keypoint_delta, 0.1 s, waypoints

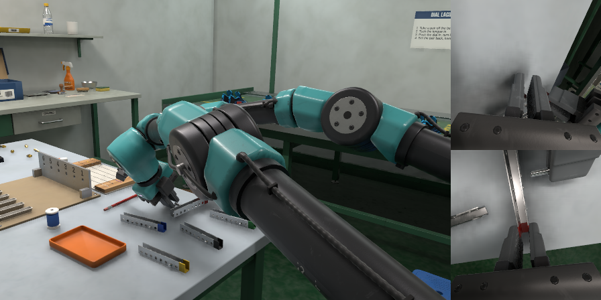R -36 391 942, -22 93 -28, -78 0 63, 13. L -132 397 915, 39 80 46, 51 -60 62, 9. Camera 420, 1 27 96, 100 -3 0

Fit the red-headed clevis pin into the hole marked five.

R500501500489499508510499491 L505500495500501495505496500
